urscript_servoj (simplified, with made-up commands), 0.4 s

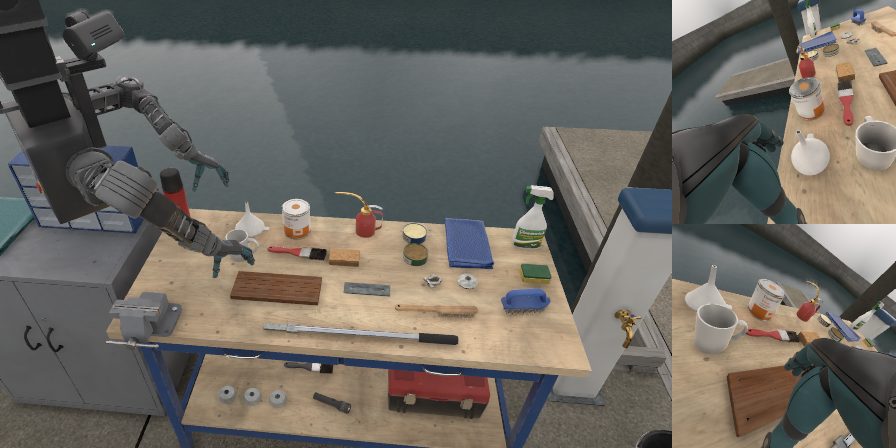R joints 4 120 -58 141 -11 -24 115, 303 -404 1048, 0 2 -100, 100 3 0, 96, tips 15 -12 123, 21 106 124, 4 106 125, -13 107 122. L joints 82 29 -98 120 46 -71 89, 422 -36 1107, -13 -13 -98, -97 24 9, 96, tips 15 12 123, 21 -106 124, 4 -106 125, -13 -107 122. Torso joints 526. Base. Camera -130 -1511 2163, 47 61 -64, 79 -61 0
right: servoj([0.0677, 2.0929, -1.0049, 2.4574, -0.1940, -0.4235, 2.0026])
right: rq_move(0)
right: set_thumb([0.015, -0.012, 0.123])
right: set_index([0.021, 0.106, 0.124])
right: set_middle([0.004, 0.106, 0.125])
right: set_ring([-0.013, 0.107, 0.122])
left: servoj([1.4276, 0.5073, -1.7090, 2.1014, 0.8095, -1.2421, 1.5591])
left: rq_move(0)
left: set_thumb([0.015, 0.012, 0.123])
left: set_index([0.021, -0.106, 0.124])
left: set_middle([0.004, -0.106, 0.125])
left: set_ring([-0.013, -0.107, 0.122])
set_torso([0.526])
set_base([0.000, 0.000, 0.0000])

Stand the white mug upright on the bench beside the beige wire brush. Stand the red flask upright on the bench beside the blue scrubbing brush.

right: servoj([-0.1302, 1.9316, -0.7392, 2.4537, 0.0000, -0.5492, 1.8043])
left: servoj([1.3980, 0.6996, -1.7320, 2.0286, 1.0438, -0.8315, 1.1405])
set_torso([0.525])
